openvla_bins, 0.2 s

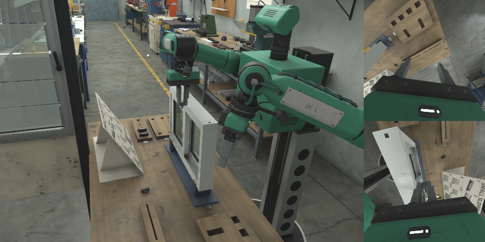R 1 -71 1042, -3 89 45, -95 11 -28, 14. L 114 89 716, -25 90 36, -37 25 -89, 72. Base. Camera 1577, 2 -90 -44

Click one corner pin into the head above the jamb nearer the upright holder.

151 135 97 128 128 128 20 128 128 128 128 128 128 167 128 128 128
